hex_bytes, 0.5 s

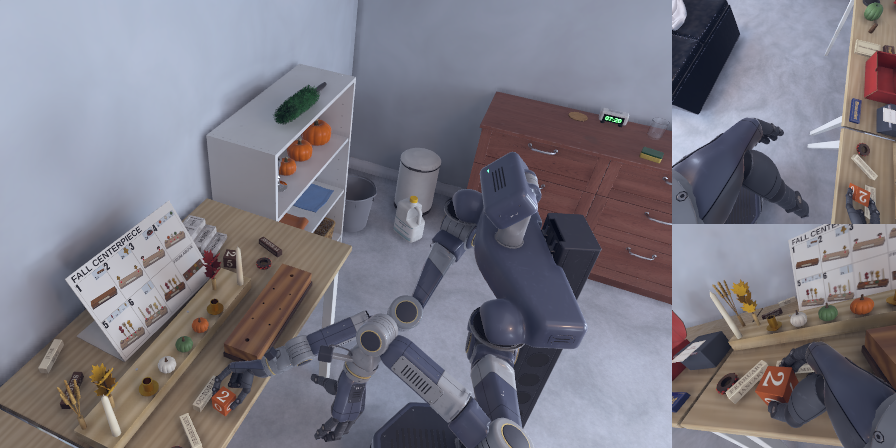R -218 1301 855, -45 58 -68, -84 -1 55, 41, tips 15 17 124, 24 73 125, 6 73 125, -10 42 56, -22 42 51. L 25 1040 673, -53 76 37, -15 -51 85, 96, tips 15 12 123, 21 -106 124, 4 -106 125, -13 -107 122, -28 -104 102. Base. Camera 1355, 4 63 78, 100 -6 0

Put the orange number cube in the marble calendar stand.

98E8A355F8567205BEBA8800800800800800800800800800800800800800800800800800800800800800000800800800800800800800800800800800800800800800800800800
